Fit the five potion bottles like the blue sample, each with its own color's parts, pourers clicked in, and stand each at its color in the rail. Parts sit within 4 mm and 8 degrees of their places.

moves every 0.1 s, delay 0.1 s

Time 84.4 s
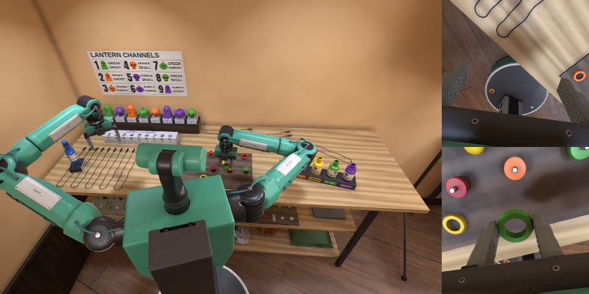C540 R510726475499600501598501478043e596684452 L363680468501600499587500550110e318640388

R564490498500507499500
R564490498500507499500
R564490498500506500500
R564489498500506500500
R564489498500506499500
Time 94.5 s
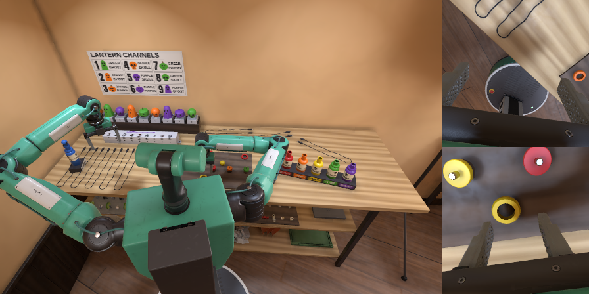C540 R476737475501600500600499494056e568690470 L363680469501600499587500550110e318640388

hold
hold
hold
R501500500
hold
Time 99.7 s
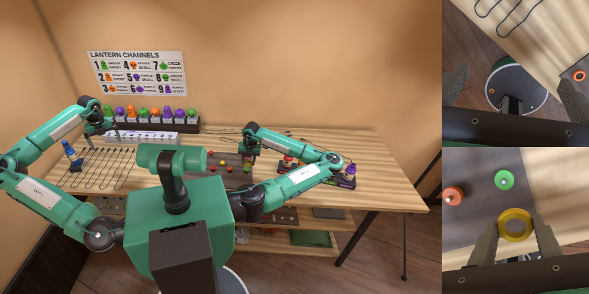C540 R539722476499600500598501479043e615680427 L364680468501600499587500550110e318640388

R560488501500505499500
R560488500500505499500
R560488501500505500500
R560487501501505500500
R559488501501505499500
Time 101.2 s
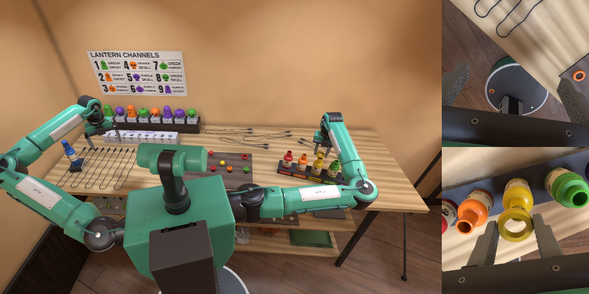C540 R630711477500600500591500459043e626675386 L364680469500600499587500550110e318640388

hold
hold
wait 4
R498498499
hold
hold
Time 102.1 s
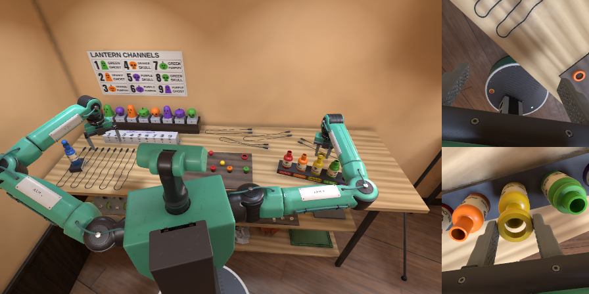C540 R631712477500600500591500459043e626675386 L364680469500600499587500550110e318640388

hold
R499500499
R499501499
R499502499
R499503498
R499504498
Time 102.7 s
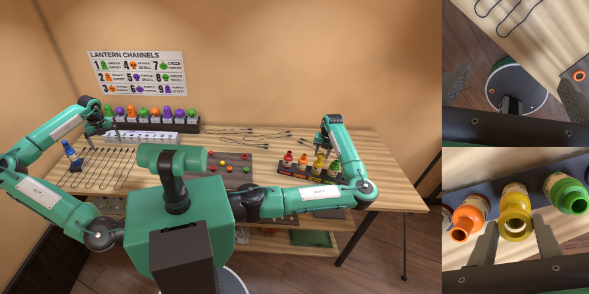C540 R631713477500600500591500459043e626675386 L364680469500600499587500550110e318640388

R499504499
R499504499
R499504499
R499503499
R499503498
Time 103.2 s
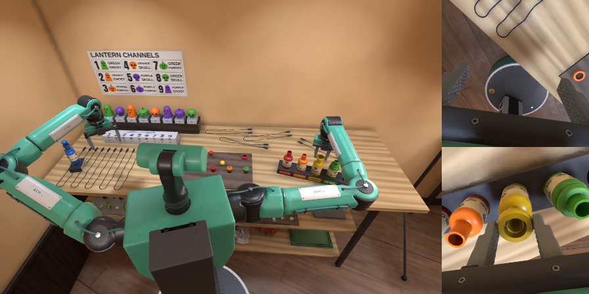C540 R631716477500600500591500459043e626675385 L364680469501600499587500550110e318640388

R499504498
R500504499
R500503499
R499503499
R499504499
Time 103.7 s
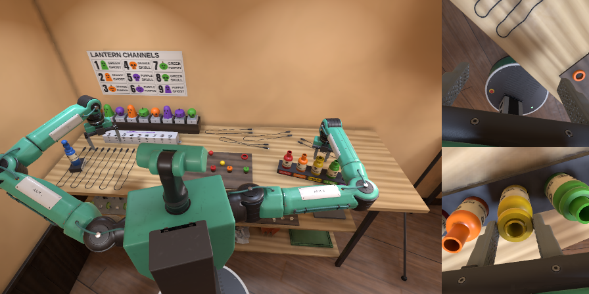C540 R631719477500600500591500459043e626674385 L364680469501600499587500550110e318640388

R499504499
R499504499
R499504499
R500503498
R500503498
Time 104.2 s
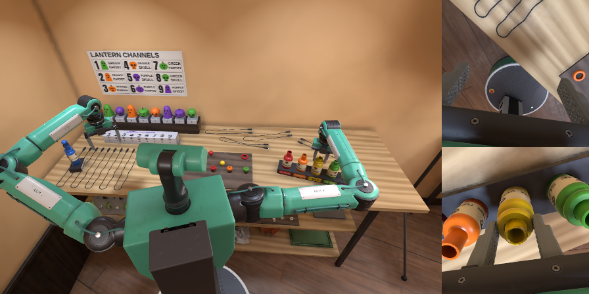C540 R631722477500600500591500459043e626674384 L364680469501600499587500550110e318640388

R499503499
R499501499
hold
hold
R500500499500500500513
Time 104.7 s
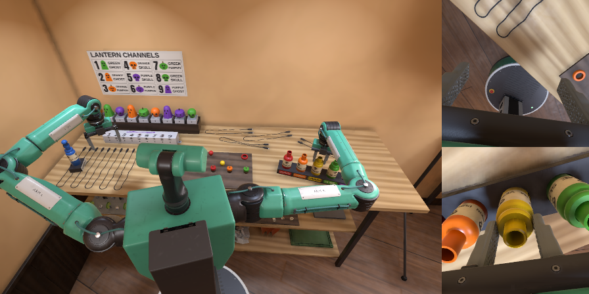C540 R631723477500600500591500459043e626674384 L364680468501600499587500550110e318640388

hold
hold
hold
R499491499
R499478499
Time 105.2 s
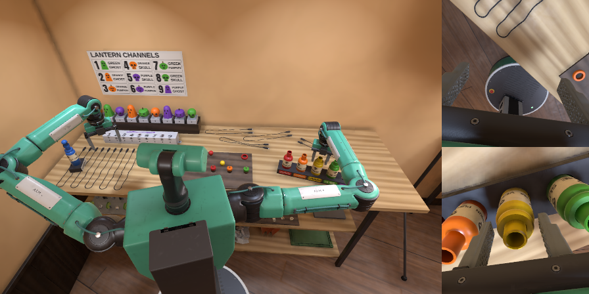C540 R631722477500600500591500459056e626674384 L364680469500600499587500550110e318640388

R497468499
R495464499e500505507
R484468499
R468476499
R453486498500499500500
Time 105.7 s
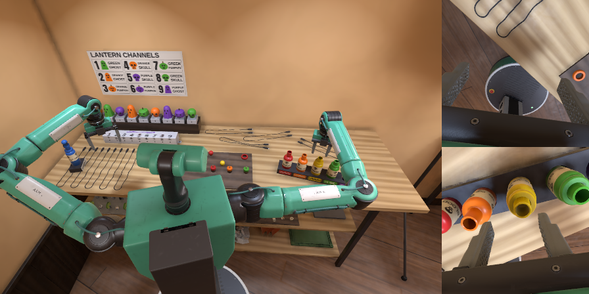C540 R626707477500600500591500459056e626675386 L364680469500600499587500550110e318640388

R443493498500498500500
R439498498500498500500
R437502498500497501500
R437505498500496501500
R437506498500496501500
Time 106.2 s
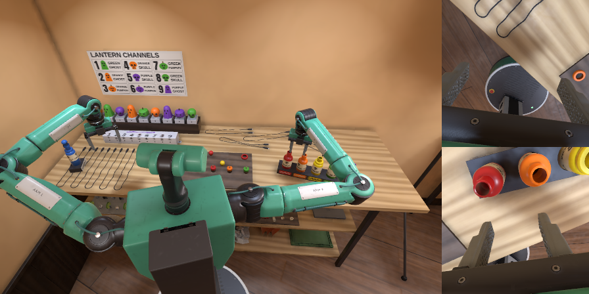C540 R591706477501600500593500463056e625675394 L364680469500600499587500550110e318640388

R438507498500496501500
R438509498500496500500
R437510498500496500500
R437509498500496501500
R438509498500496501500e484505546
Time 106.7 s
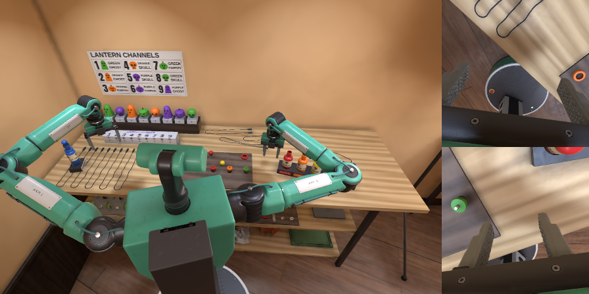C540 R561710477501600501595499470056e622677408 L364680469500600499587500550110e318640388

R439509498500497501500e480504548
R438509498500497501500e476503550
R438509499500496501500
R439508499500496500500
R439509498500496500500
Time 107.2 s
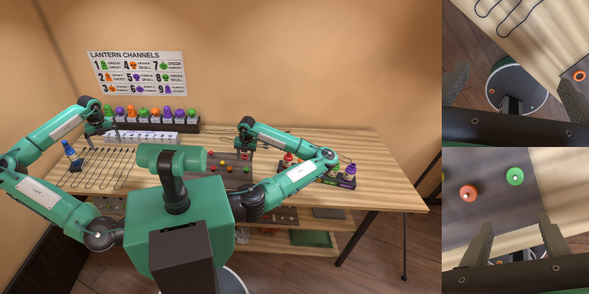C540 R528716477500600500597500476056e611679434 L363680469501600499587500550110e318640388

R439509498500496501500
R439509498500496501500
R439509498500496501500e449504542
R439509498500496501500
R440509499501496501500
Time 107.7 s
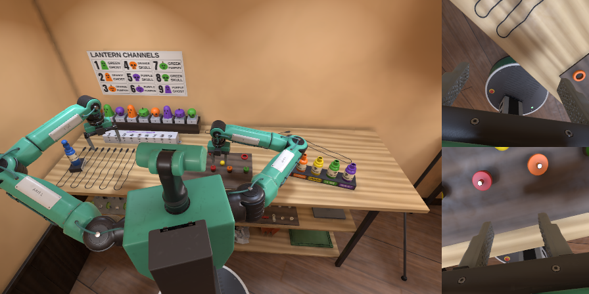C540 R491722477500600500599500484056e581683464 L363680469501600499587500550110e318640388

R440510499501496500500
R440510499500497500500
R440511498500497501500
R440512498501496501500
R440513499501496501500
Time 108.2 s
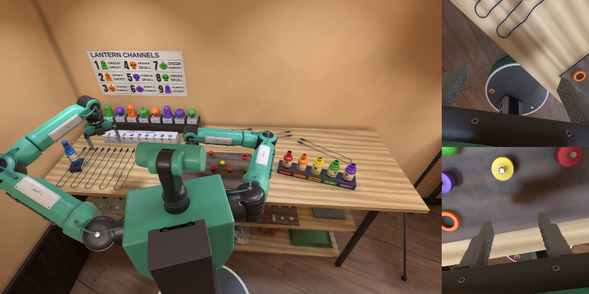C540 R461727477501600500599499490056e556686475 L363680469501600499587500550110e318640388

R443514499
R447516499500498501500
R456517500
R470518500
R485513500
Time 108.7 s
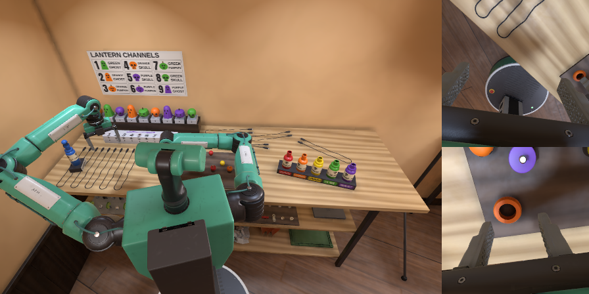C540 R431737477501600500600499494056e524691479 L363680468501600499587500550110e318640388

R496506500
hold
hold
hold
hold
hold
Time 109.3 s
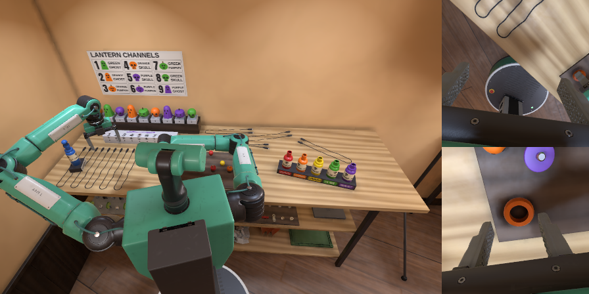C540 R430739477500600500600500494056e522692479 L363680468501600499587500550110e318640388

R503499500
hold
hold
hold
R503508498
R504516498
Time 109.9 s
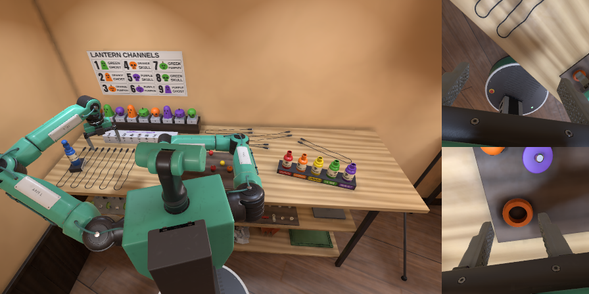C540 R430739478500600500600500494056e523692479 L363680468501600499587500550110e318640388

R504518498
R502515499
R501512499
R501508499
R501503499
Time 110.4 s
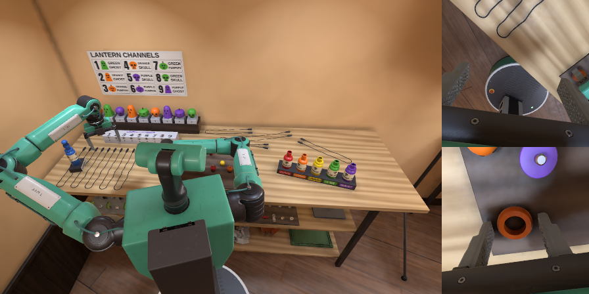C540 R431747477500600500600500494056e524697478 L363680468501600499587500550110e318640388

hold
R501499499500500500460
R501499499500500500460
R501499499500500500460
R501499500500500500490
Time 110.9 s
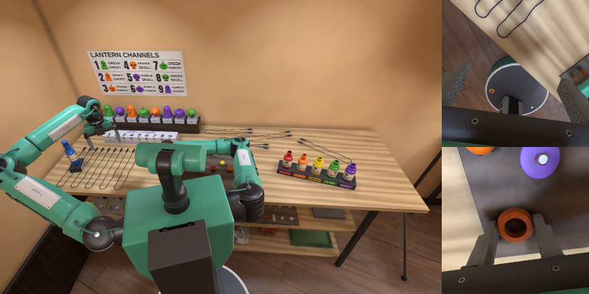C540 R431749477500600500600500494043e524697478 L363680468501600499587500550110e318640388

R501499500500500500490
R501499499500500500490
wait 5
R505486500
R512473500
R529468501
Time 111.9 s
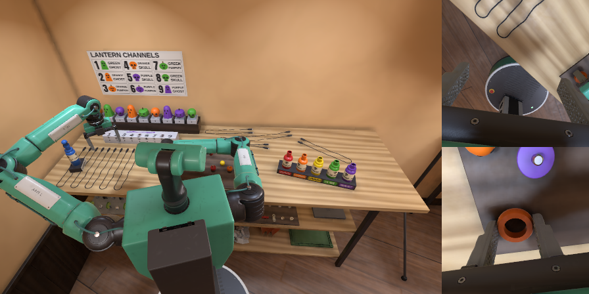C540 R432745477500600500600500494043e525696478 L363680469501600499587500550110e318640388

R546471501500501500500
R557474502
R562478502500502500500
R564481503
R564484503499502499500
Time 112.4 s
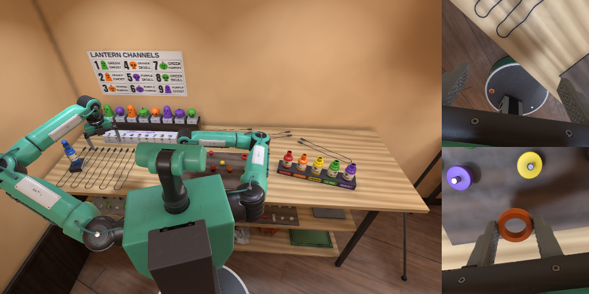C540 R459731478499600501600501492043e548689477 L363680468501600499587500550110e318640388

R564486502499502499500
R565487502500502499500
R565488502500502500500
R565488502499502500500e555491465
R565489502499502499500e553490461
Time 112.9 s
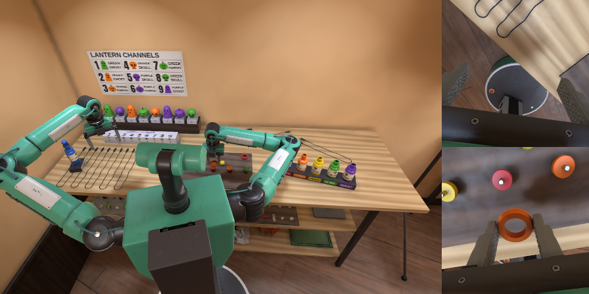C540 R493724479499600501599501488043e581685464 L363680468501600499587500550110e318640388

R565489503500502499500
R564489503500502499500
R564489502500502500500
R564488502500502500500
R564488502500502499500
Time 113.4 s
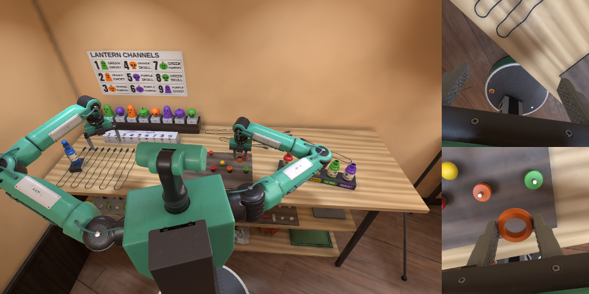C540 R528718481499600500599501485043e607681439 L363680469501600499587500550110e318640388

R563489503500502499500
R563489503500502499500
R563489502500503500500
R563489502
R564490502500502499500
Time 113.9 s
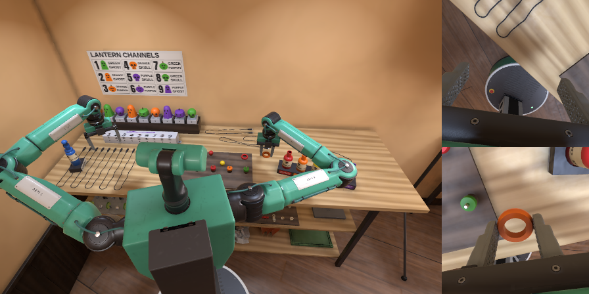C540 R563712482499600500598501481043e621677413 L364680469501600499587500550110e318640388

R564490503500502499500e508499473
R563491503500502499500e506501477
R562493503500502499500e505500482
R559497503e504500486
R552501502
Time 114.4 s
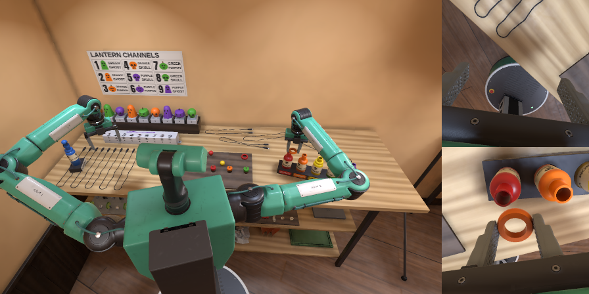C540 R601708483499600500597501477043e625676396 L364680469501600499587500550110e318640388

R537507501
R521512500
R508509500
hold
hold
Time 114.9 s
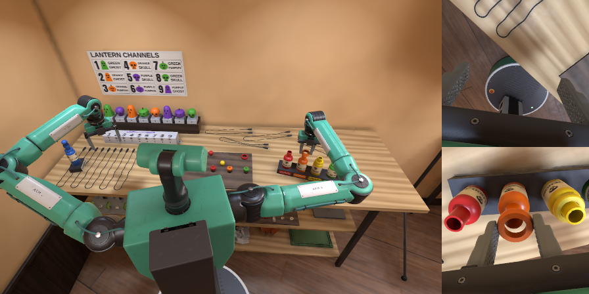C540 R613713484500600500597500477043e625676393 L364680469501600499587500550110e318640388

hold
hold
hold
R498498499
R497498499
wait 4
R500501498
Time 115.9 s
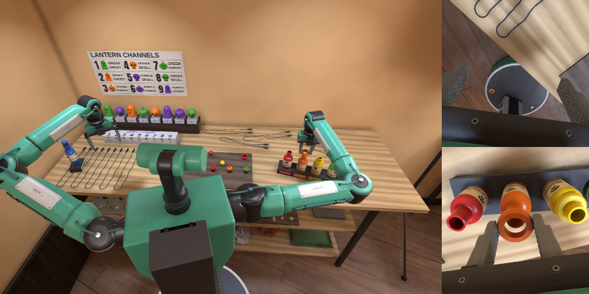C540 R612712484500600500597500477043e625676393 L364680469501600499587500550110e318640388

R500502498
R499503499
R499503499
R499504499
R500504498
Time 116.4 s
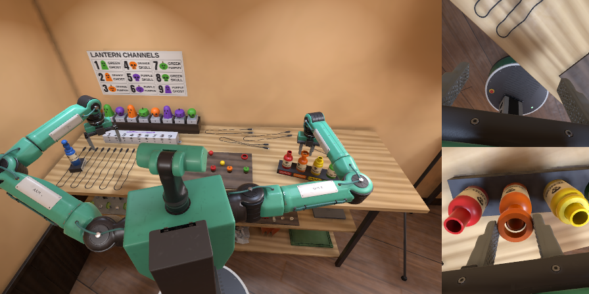C540 R612714484500600500597500477043e625675393 L364680469501600499587500550110e318640388

R500504498
R499504499
R499504499
R499504499
R499504499
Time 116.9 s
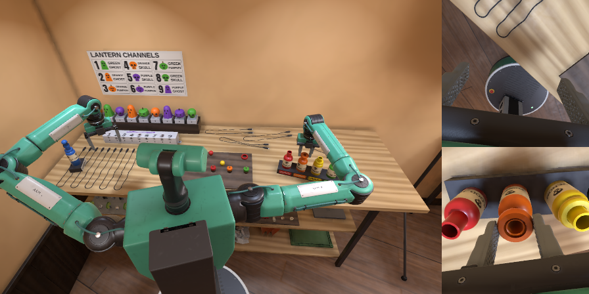C540 R612717484500600500597500477043e625675392 L364680469501600499587500550110e318640388

R499503499
R500503499
R500504499
R499504499
R499503498
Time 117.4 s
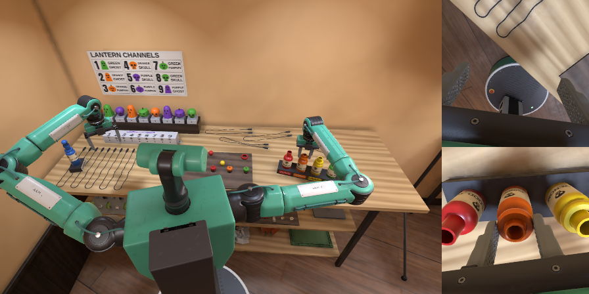C540 R612720484500600500597500477043e626675392 L364680469501600499587500550110e318640388

R499503498
R499504499
R499504499
R500503499
R500501499
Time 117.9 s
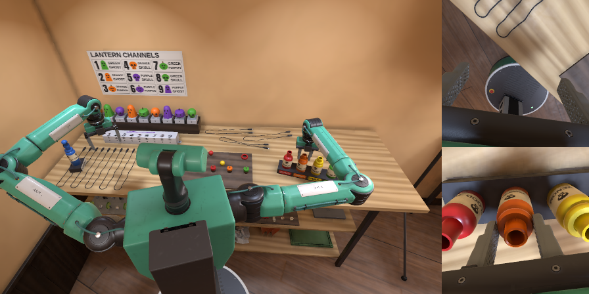C540 R612723484500600500597500477043e626675392 L364680469501600499587500550110e318640388

hold
hold
R500501499500500500513
hold
hold
R499498499
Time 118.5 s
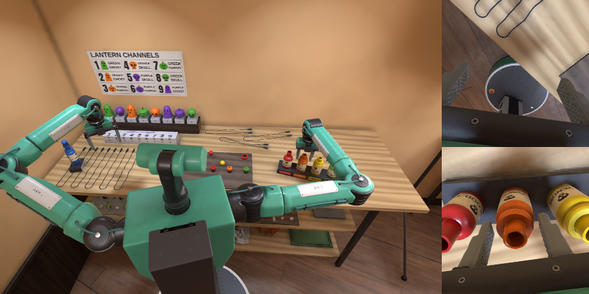C540 R612723484500600500597500477056e626675391 L364680469501600499587500550110e318640388

R499497499
R499487499
R499475499
R498467500
R496465502
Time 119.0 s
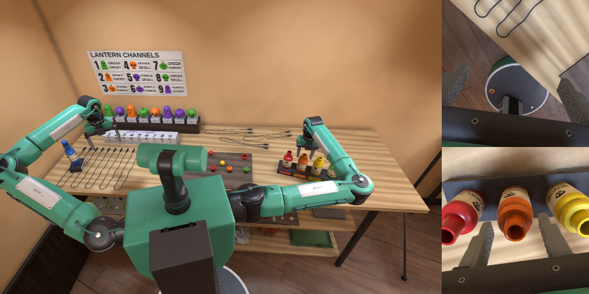C540 R612718484500600500597500477056e625675392 L364680469500600499587500550110e318640388

R487474510
R476486520
R466498529500498500500
R458507534500497500500
R453514535500497500500
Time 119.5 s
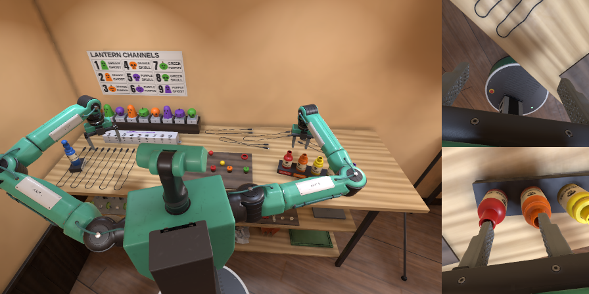C540 R603708492500600500598500478056e623676404 L364680469500600499587500550110e318640388

R451517532501497500500
R450519527501496500500e483504539 Le500500500
R448520523500496500500
R446520519500497500500
R445522515501497500500
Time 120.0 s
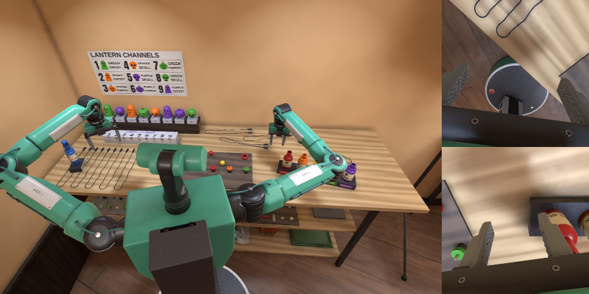C540 R576718510500600500599500485056e615679426 L364680469500600499587500550110e318640388

R445523510501496500500
R445524506500496500500
R448525504500497500500
R452525502501498501500
R463523500e483508518
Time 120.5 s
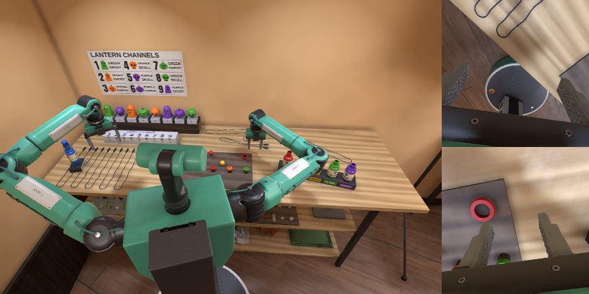C540 R547731516501600500600499491056e604685443 L363680469501600499587500550110e318640388

R476520500500499500500e488506512
R488512499e493504507
hold
hold
hold
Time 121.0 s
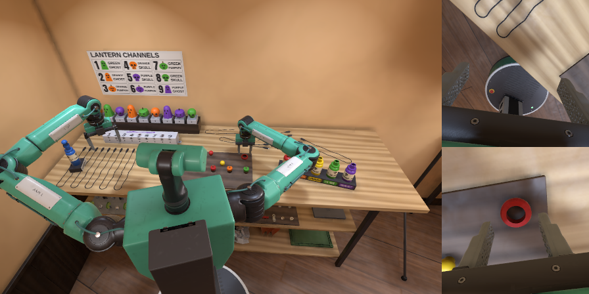C540 R535740516501600500600499492056e599688448 L363680469501600499587500550110e318640388

hold
hold
R501500500
hold
hold
hold
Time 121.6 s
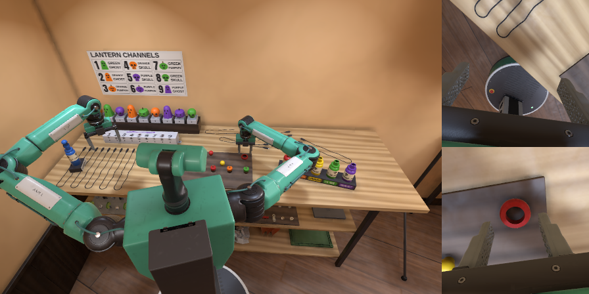C540 R535740517500600500600500492056e599688448 L363680469501600499587500550110e318640388

R500510499
R500520499
R501520499
R500513499
R500506499
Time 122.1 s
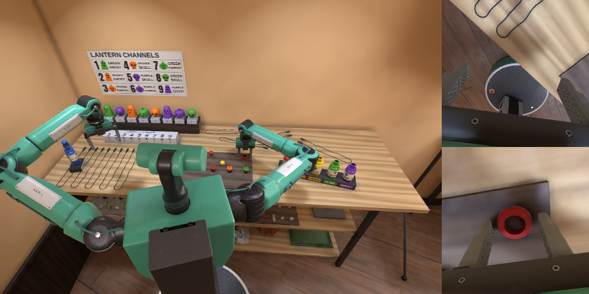C540 R536747517500600500600500493056e599690448 L363680469501600499587500550110e318640388

R500501499
hold
R500499499501500500460
R500499499501500500460
R500499499500500500460
